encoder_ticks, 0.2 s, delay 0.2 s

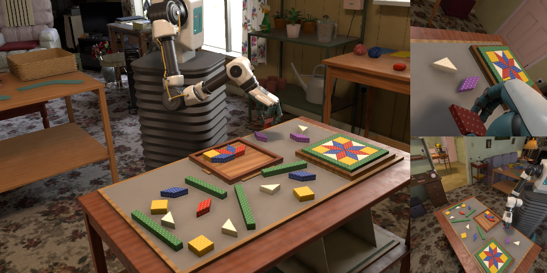R joints 11 15 117 16 -86 4, 476 -281 88, 0 0 -100, 100 7 0, 23, tips 15 28 124, 24 69 125, 6 64 124, -10 41 56, -22 42 51. Torso joints 321. Base. Camera 863 -1629 656, -39 82 -41, 91 41 -5
2172,2223,3376,2228,1066,2088,23,15,28,124,24,69,125,6,64,124,-10,41,56,-22,42,51,321,0,0,2048

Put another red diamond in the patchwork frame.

2165,2250,3351,2077,1051,2346,8,16,37,122,23,61,123,6,63,123,-10,43,55,-21,41,51,321,0,0,2048
